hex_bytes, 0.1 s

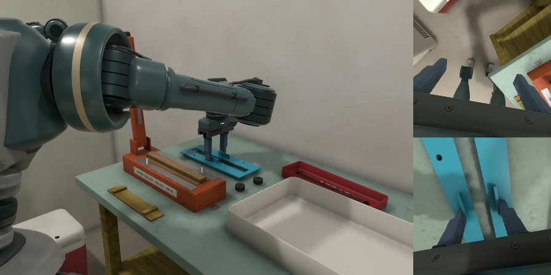R 31 433 1028, 0 100 0, -72 0 -69, 53. L -423 270 1050, 0 100 0, 99 0 -12, 110. Base. Camera 462, 0 34 94, 100 0 0

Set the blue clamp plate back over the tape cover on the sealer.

8028067268008008009A9800800800800800800000800800800
